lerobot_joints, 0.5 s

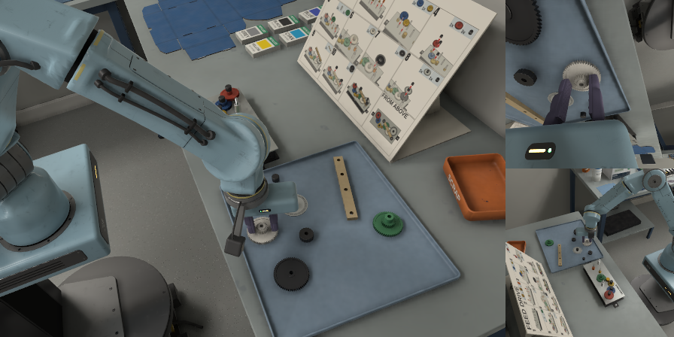R joints 48 35 18 104 -28 50 -105, 476 -287 26, 1 0 -100, -94 34 -1, 28. Torso joints 404. Base. Camera 396 -674 589, 16 67 -73, 92 -36 -12
{"j1.pos": 47.7, "j2.pos": 34.8, "j3.pos": 18.1, "j4.pos": 104.1, "j5.pos": -28.0, "j6.pos": 49.8, "j7.pos": -105.0, "grip.pos": 39, "t1.pos": 404.0, "forward.pos": 0.0, "left.pos": 0.0, "turn_left.pos": 0.0}

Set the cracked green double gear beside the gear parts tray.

{"j1.pos": 47.9, "j2.pos": 32.3, "j3.pos": 18.9, "j4.pos": 103.0, "j5.pos": -27.9, "j6.pos": 54.0, "j7.pos": -106.9, "grip.pos": 39, "t1.pos": 404.2, "forward.pos": -0.1, "left.pos": 0.0, "turn_left.pos": 0.0}
